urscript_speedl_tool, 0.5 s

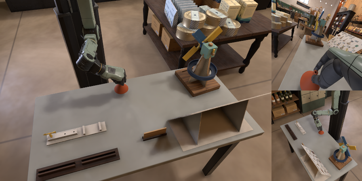R -89 772 782, 14 96 25, 99 -13 -6, 2, tips 18 40 148, 22 69 150, 8 53 81, -13 49 73. Camera 876, 0 74 68, 100 0 0

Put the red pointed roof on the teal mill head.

speedl(in_tool([0.002, 0.005, -0.007, 0.00, 0.00, 0.00]), a=5)
rq_move(255)
set_thumb([0.000, 0.000, 0.000])
set_index([0.000, 0.000, 0.000])
set_middle([0.000, 0.002, -0.007])
set_ring([0.000, 0.003, -0.008])
